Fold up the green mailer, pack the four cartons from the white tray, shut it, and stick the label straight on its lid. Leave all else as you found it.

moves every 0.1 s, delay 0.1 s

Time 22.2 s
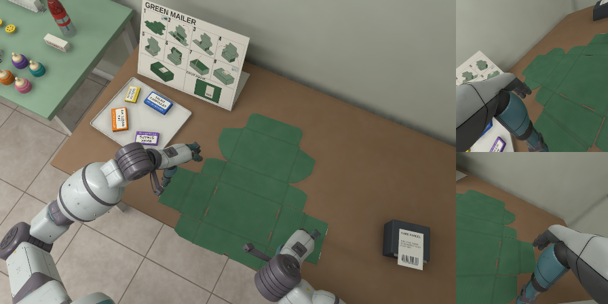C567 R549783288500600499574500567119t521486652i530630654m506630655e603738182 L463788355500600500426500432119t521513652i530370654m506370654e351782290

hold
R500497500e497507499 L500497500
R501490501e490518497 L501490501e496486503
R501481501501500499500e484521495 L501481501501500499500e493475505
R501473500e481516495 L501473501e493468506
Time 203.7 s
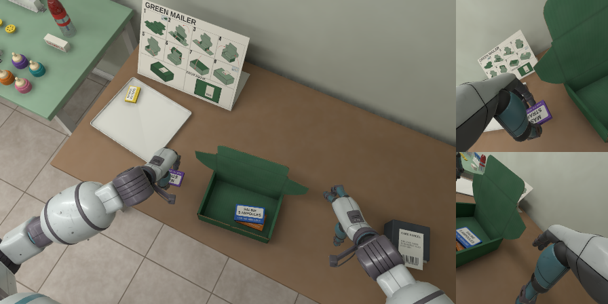C567 R581774311498599513490487599119t522486652i530629654m506630655e626695175 L458781344501600504473504404045t522479653i530414654m506414655e347759275

L550499468
L556501477
L559502482e562525510
L559502482e561520509
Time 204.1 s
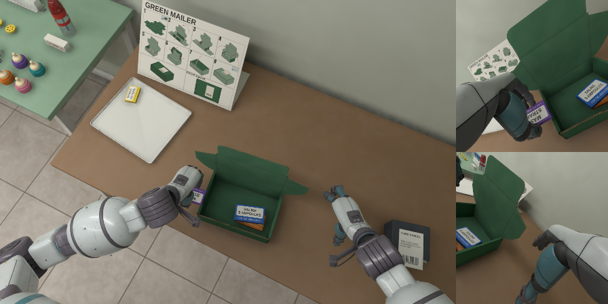C567 R581774311499599513490487599119t522486652i530629654m506630655e626695175 L479780333501600503469503405045t522479653i530414654m506414655e368769277

L559501482e561517506
L559500482e561514504
L558501481e560512502
L557504483e556509500
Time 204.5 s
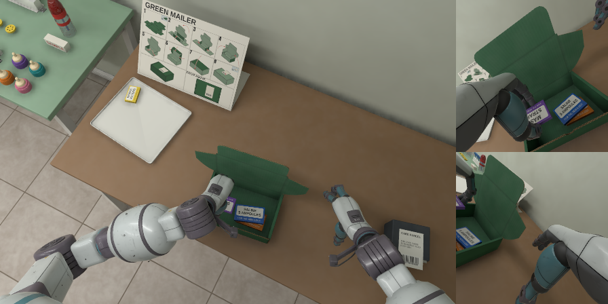C567 R581774311499599513490487599119t522486652i530629654m506630655e626695175 L502781326501600503469503405045t522479653i530414654m506414655e392775280

L548513490e543506497
L536524498e526504495
L519538502e507505491
L507542503e495505489
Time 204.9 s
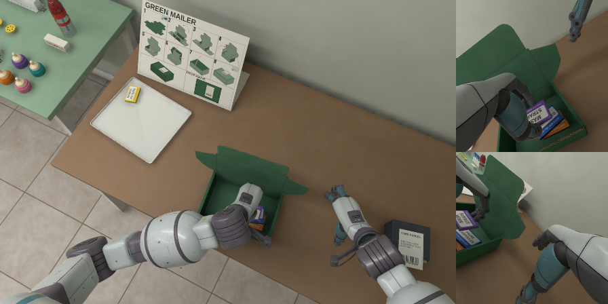C567 R581774311498599513490487599119t522486652i530629654m506630655e626695175 L521787323500600503469503405045t522479653i530414654m506414655e405777278

L500536502e490504490
L498524501500500499500
L498512500
L499505500
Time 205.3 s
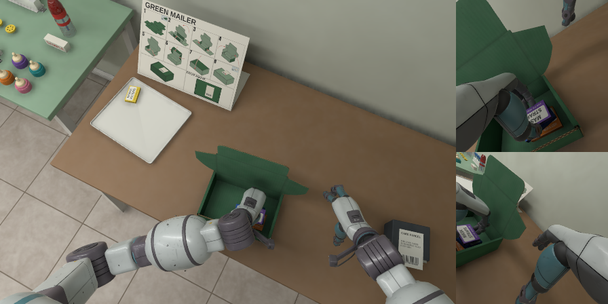C567 R581774311498599513490487599119t522486652i530629654m506630655e626695175 L521800324500600503469503405045t522479653i530414654m506414655e403779275

hold
hold
hold
hold
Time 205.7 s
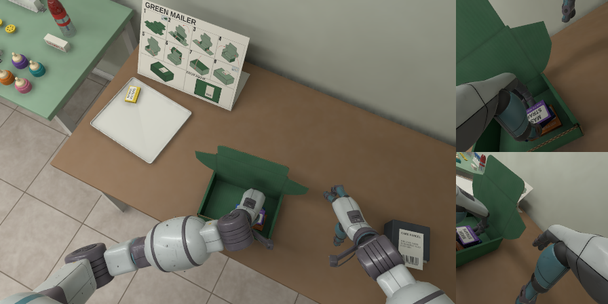C567 R581774311498599513490487599119t522486652i530629654m506630655e626695175 L521800324501600503469503405045t522479653i530414654m506414655e402779275

hold
L500499499
hold
Lt500485498m500506498
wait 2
L500501500
L500504500
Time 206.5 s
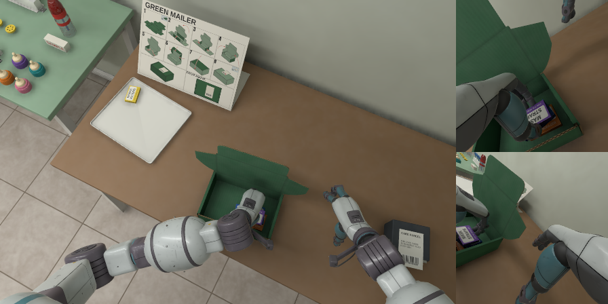C567 R581774311498599513490487599119t522486652i530629654m506630655e626695175 L521800323501600503469503405045t521479653i530415654m506414655e402779275

L500506500
L500506500
L500506500
L500506500
